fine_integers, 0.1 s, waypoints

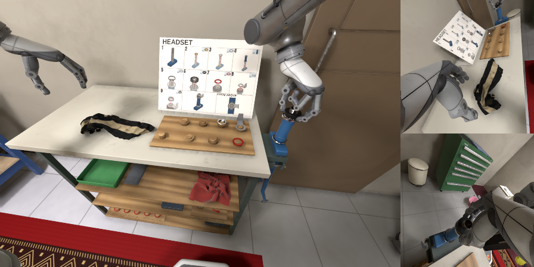R 543 -237 134, 0 1 -100, -77 -64 -1, 41, tips 14 21 134, 27 79 136, 7 79 136, -11 47 60. L 555 482 177, 0 0 -100, -64 77 0, 81, tips 11 -2 134, 25 -100 136, 7 -100 135, -11 -100 131. Base. Head 5 42. Camera 137 9 391, 74 6 -67, 9 -100 0
54320,-23656,13360,-28358,13377,9,4147,1377,2135,13410,2657,7935,13573,743,7870,13597,-1063,4671,6026,55460,48156,17656,-10692,29514,34,8138,1074,-247,13359,2492,-9996,13558,679,-10014,13535,-1148,-10035,13123,0,0,0,881,7318

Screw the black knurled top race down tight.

54399,-23619,13472,-29659,10101,23,4032,1400,2169,13399,2662,7844,13555,746,7747,13564,-1062,4680,6029,55435,48155,17667,-10647,29532,17,8122,1076,-146,13369,2470,-9981,13524,676,-10026,13537,-1145,-10047,13121,17,19,1,962,7232
